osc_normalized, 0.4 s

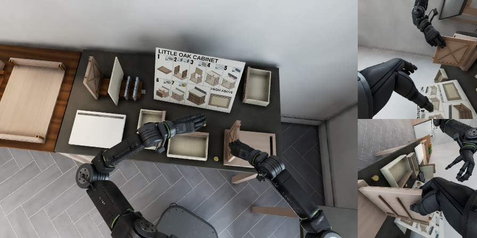R 556 64 1074, 56 24 -80, -34 94 5, 7, tips 12 27 105, 19 45 106, 5 47 106, -9 36 47, -18 35 43. L 519 269 1186, 70 0 -71, -36 86 -35, 81, tips 13 10 103, 18 -89 104, 3 -90 105, -11 -90 102, -24 -88 86. Base. Camera 223 166 2087, 29 16 -94, 50 -86 1

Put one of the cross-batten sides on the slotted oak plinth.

[-0.003, -0.003, -0.007, 0.004, -0.007, -0.008, 1.00, 0.000, 0.000, 0.000, 0.000, 0.000, 0.000, 0.000, 0.000, 0.000, 0.000, 0.000, 0.000, 0.000, 0.000, 0.000, 0.000, 0.000, 0.000, 0.000, 0.000, 0.000, -1.00, 0.000, 0.000, 0.000, 0.000, 0.000, 0.000, 0.000, 0.000, 0.000, 0.000, 0.000, 0.000, 0.000, 0.000, 0.000, 0.000, 0.000, 0.000]
